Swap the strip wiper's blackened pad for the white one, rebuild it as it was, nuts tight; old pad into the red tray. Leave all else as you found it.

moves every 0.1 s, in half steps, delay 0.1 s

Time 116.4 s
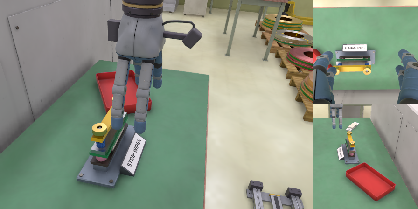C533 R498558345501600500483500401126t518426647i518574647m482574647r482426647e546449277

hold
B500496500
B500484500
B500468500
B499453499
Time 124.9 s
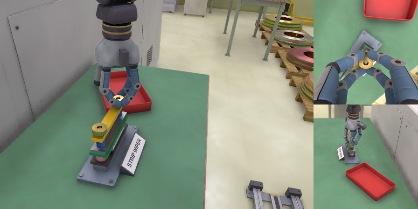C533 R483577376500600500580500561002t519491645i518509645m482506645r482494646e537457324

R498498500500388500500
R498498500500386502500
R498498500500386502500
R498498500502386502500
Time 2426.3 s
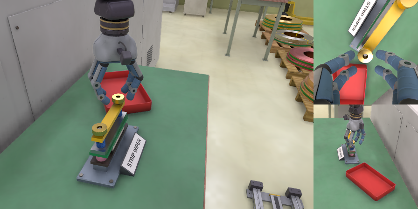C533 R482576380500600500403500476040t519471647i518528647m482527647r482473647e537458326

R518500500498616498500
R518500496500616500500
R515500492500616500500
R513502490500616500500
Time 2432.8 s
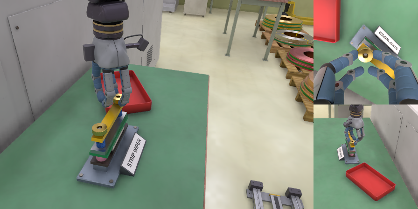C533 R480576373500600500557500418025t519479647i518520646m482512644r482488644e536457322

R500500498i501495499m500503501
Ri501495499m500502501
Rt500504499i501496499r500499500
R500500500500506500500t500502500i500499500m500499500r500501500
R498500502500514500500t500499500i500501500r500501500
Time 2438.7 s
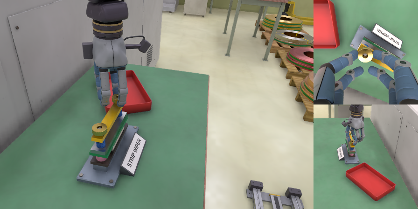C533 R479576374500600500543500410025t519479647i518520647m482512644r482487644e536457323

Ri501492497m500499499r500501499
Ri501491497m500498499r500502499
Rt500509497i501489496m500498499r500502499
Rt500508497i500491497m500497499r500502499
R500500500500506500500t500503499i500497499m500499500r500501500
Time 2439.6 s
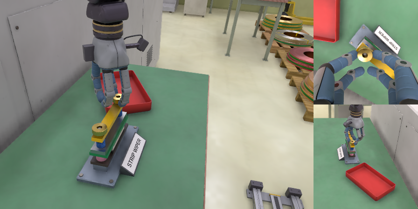C533 R479576374500600500546500411028t519478647i518522647m482511644r482489643e536457323

R498500514498598500500t500497500i500503500m500504500r500496500
R500500518498612500500t500494500i500506500m500511501r500490501
R502500518500616500500t500493500i500506500m500512502r500488502
R506500515500616500500t500497500m500511502r500489502
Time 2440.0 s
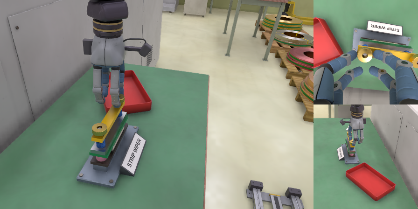C533 R479576377500600500479500402036t519473647i518525647m482518644r482483644e535458324

R510500515498616500500m500507502r500492502
R514500513498616500500m500504501
R515500510500616498500
R515500506500616498500
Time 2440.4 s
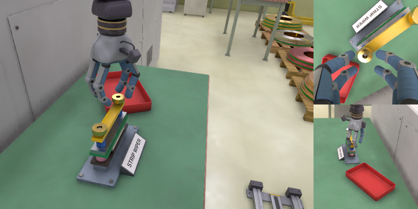C533 R481576379500600500420500439041t519471647i518528647m482526647r482473646e536458326

R517502504498616500500m500501500r500499500
R518500500498616500500
R518500496500616500500
R515500492500616500500
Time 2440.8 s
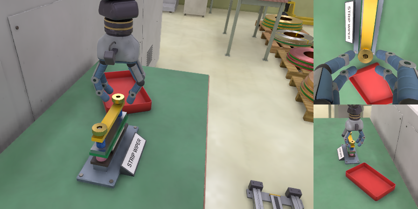C533 R484576380500600500403500526041t519472647i518528647m482528647r482472647e538457325

R515500490500616500500
R511500489498616500500
R508500485498616500500
R506502483498616500500
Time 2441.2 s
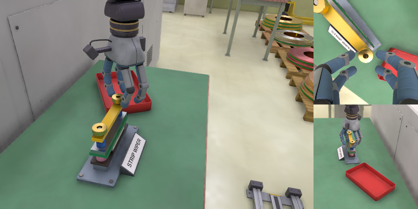C533 R487576378500600500453500588041t519472647i518528647m482528647r482472647e540456324

R502500482500616498500
R498500482500616498500
R496500482498616500500
R492500485498616500500
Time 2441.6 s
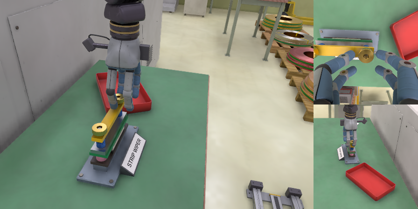C533 R487576374500600500531500595041t519472647i518528647m482528647r482472647e540455322

R488500487500616500500
R487500489500616500500
R485500492500616500500
R483500496498616500500
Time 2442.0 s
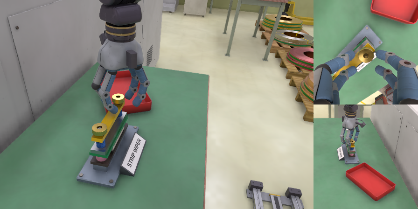C533 R485576372500600500591500543041t519472647i518528647m482528647r482472647e539455321

R482500498498616500500
R482500502498616500500
R484502504500608500500
R490500503500570500500
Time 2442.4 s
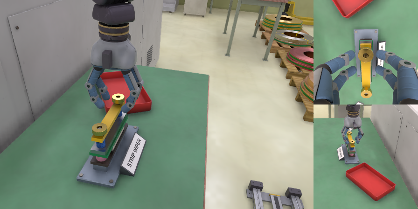C533 R482576372500600500596500473041t519472647i518528647m482528647r482472647e538456321

R496500500500530500500
hold
hold
Rt499503500i500498500m500498500r500502500
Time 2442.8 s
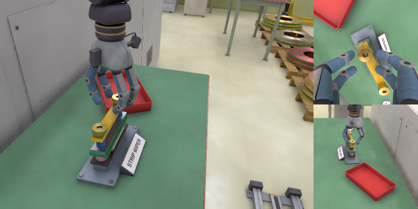C533 R481576372500600500583501444041t519472647i518528647m482528647r482472647e537456321

Rt499506500i500494500m500495500r500505500
hold
Rt500506500i500494500m500495500r500505500
Rt500505500i500494500m500495500r500505500
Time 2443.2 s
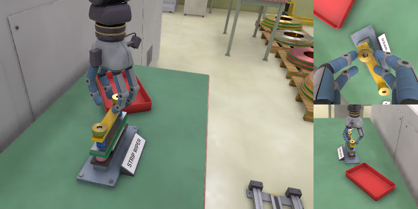C533 R481576372500600500583500444029t518478647i518523647m482523647r482477647e537456321

Rm500495500r500505500
Rt500503499i500496499m500497499r500503499
Rt500508497i500490496m500492497r500508497
Rt500512495i500484493m500487495r500513495
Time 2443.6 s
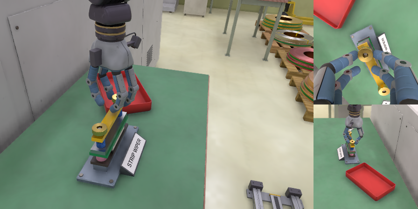C533 R481576372500600500583501444026t518479647i518521647m482518646r482482646e537456321

Rt500512495i500483493m500487495r500513495
R500500500500498500500t500514495i500482493m500490496r500510496
R502498500500490500500i500482494r500505499
R504498500500478500500m500498500r500502500
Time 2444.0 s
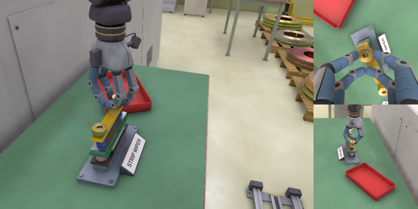C533 R481577372500600500585500447024t518480646i518520646m482507641r482493641e537456321

R506498497500460500500t500512496i500483494r500501500
R510498497500440500500t500511496i500484495m500500501r500500501
R514498498502414500500t500510497i500486496m500501501r500498501
R516500498502394500500t500509497i500488496m500502501r500497501
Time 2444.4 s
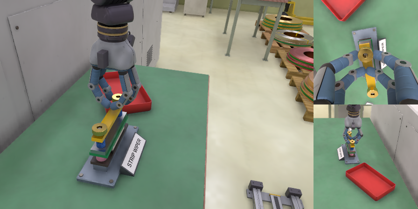C533 R482576372500600500597500475024t519480647i518520647m482507643r482493643e537456321

R516500500502382500500t499508498i500489497m500503501r500496501
R516500502500380500500t499507498i500491497m500505501r500495501
R515500510500380500500t499505499i500492498m500506502r500495502
R512500515500382500500
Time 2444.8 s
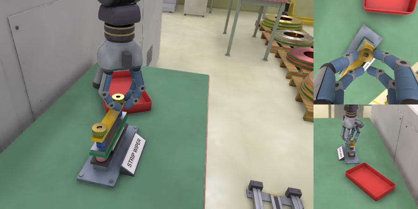C533 R486576372500600500579500562025t519481647i518521647m482512644r482488644e540455321

R510500515502382500500t500505498m500502500
R508500515502382502500t500506498i501490497r500500499
R504500518500380502500t500505498i501492498m500501500r500499500
R500500518500380500500i501492498
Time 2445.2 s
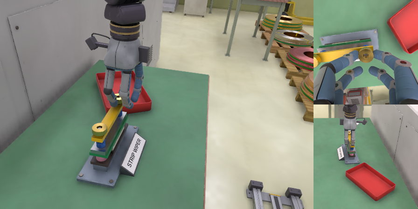C533 R488576375499600500508500600025t519480647i518521647m482514644r482486644e540455323

R498500516502382500500t499507497i501488496m500498499r500502499
R496498517502382500500i501488496m500497499r500503499
R490500515502380500500t499509497i501486495m500495498r500505498
R487500514500380500500t499511497i501483494m500493498r500507498
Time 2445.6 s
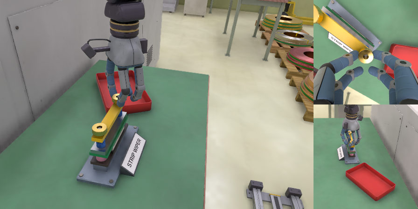C533 R487576379500600500432500574024t519480646i518521647m482512643r482488644e539456324

R485500508500382500500t500508498i501488496m500499500r500501500
R485498508502382500500t499509497i501487495m500499500r500501500
R482500504502380500500i501487496m500501501
R482500498502380500500t499508497i501488496m500501500r500499500
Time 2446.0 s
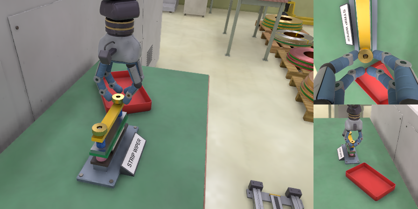C533 R484576380500600500401500511024t519480647i518520647m482509643r482491643e538457326

R482500498500382502500i501489497m500502501r500498501
R483500494500382502500t499507498i502492498m500504501r500496501
R485498492502380502500i502491497m500502501r500497501
R486500485502380500500t499508498i502490497r500499500
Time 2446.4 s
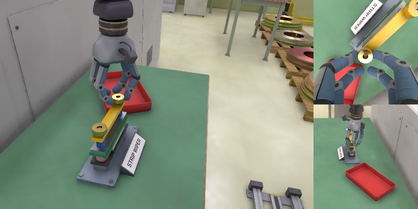C533 R480576379500600500432500426025t518479647i518520647m482512644r482488644e536458325

R492500483502382500500t500509497i502488496m500499499r500501499
R494500483500382500500t500511497i502487496m500496499r500504499
R500498482500382500500t500509497i502490497m500499500r500501500
R498500482500384500500t499510497i502489497m500498500r500501500
